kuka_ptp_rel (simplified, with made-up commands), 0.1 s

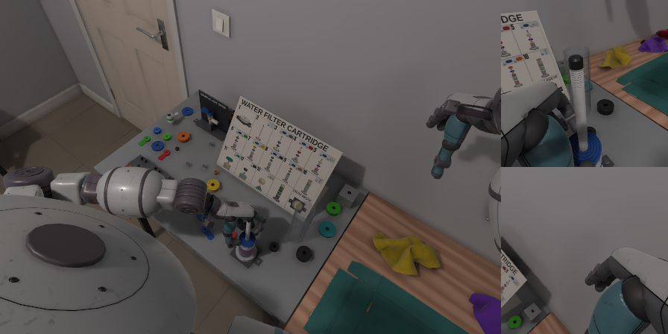R joints 84 66 -22 112 73 -105 30, 616 -438 566, 0 0 -100, 100 0 0, 119, tips 21 -14 152, 30 130 154, 6 130 155. L joints 69 44 -77 126 52 -48 48, 468 -72 115, -30 -36 -88, -76 65 0, 29, tips 24 -25 136, 24 -91 138, 9 -56 78. Torso joints 502. Base. Camera 69 -169 1063, 57 15 -81, 31 -95 4

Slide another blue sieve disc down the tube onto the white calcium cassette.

L: GRIP(25.4)
